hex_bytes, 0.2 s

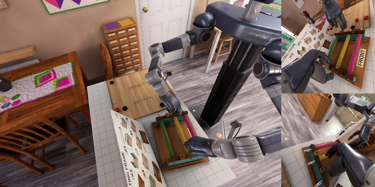R 110 686 447, 0 100 0, 74 0 -67, 35, tips 15 22 124, 24 71 125, 7 72 125, -10 40 66, -21 39 59. L 188 674 214, 0 100 0, 88 0 -48, 34, tips 15 -22 124, 24 -71 125, 6 -72 125, -10 -40 66, -21 -39 59. Base. Camera 1715, -8 76 65, 99 10 0

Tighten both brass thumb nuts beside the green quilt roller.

7A57B68187F980B62EA298008008008008008008008008008008008008008008007E67D27E47FF80663AA47800800800800800800800800800800800800800800800800800800
